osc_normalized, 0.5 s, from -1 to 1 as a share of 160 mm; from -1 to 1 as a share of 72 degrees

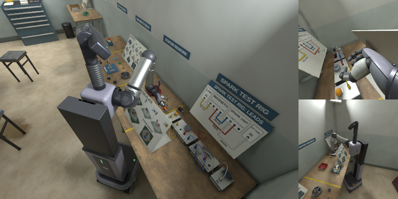R 283 -378 205, 9 -92 -38, -99 -11 2, 13, tips 14 21 90, 14 57 92, 5 37 62, -8 34 56. Base. Camera -432 -428 986, 66 19 -73, 30 -95 3

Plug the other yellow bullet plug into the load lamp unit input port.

[0.000, 0.004, 0.022, 0.000, 0.000, 0.000, 0.68, 0.000, 0.000, 0.000, 0.000, 0.000, 0.000, 0.000, 0.000, 0.000, 0.000, 0.000, 0.000, 0.000, 0.000, 0.000]
